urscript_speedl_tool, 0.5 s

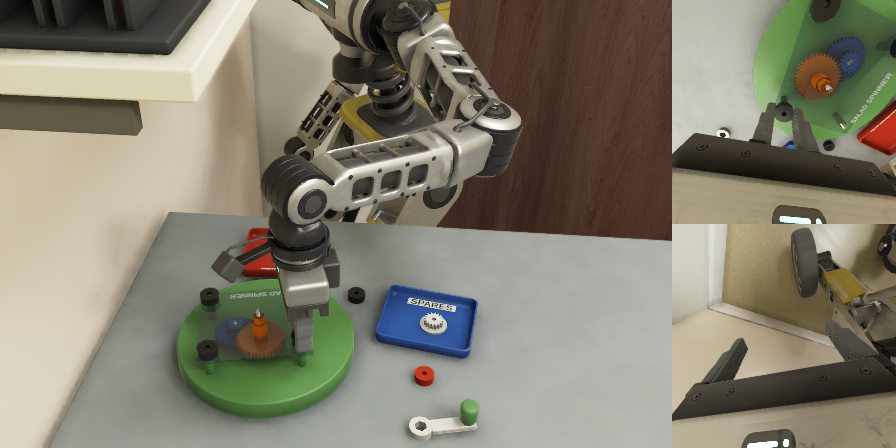R -88 1073 1535, 0 100 0, 45 0 -89, 110. L -40 609 629, 0 100 1, -22 -1 98, 24. Base. Camera 1532, 0 58 82, 100 0 0

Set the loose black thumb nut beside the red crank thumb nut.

speedl(in_tool([0.000, 0.000, 0.000, 0.00, 0.00, 0.00]), a=5) # right
rq_move(0) # right
speedl(in_tool([0.000, 0.000, -0.079, 0.00, 0.00, 0.00]), a=5) # left
rq_move(255) # left
set_base([0.000, 0.000, 0.000])
